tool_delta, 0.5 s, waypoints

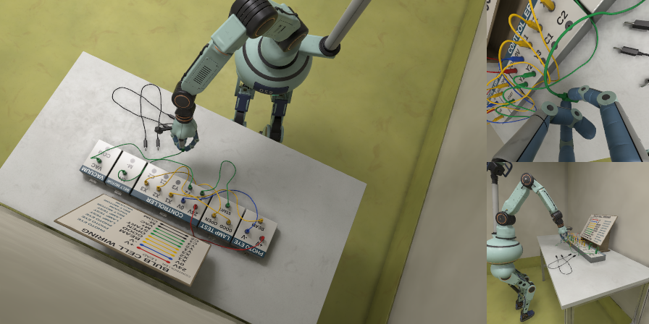R -63 1415 492, -3 91 -42, 18 42 89, 17, tips 0 27 99, 11 3 141, -11 3 141. Base. Camera 1531, 11 95 30, 99 -11 0

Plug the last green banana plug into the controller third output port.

R492461497567499496486t500500500i487498493m513498493
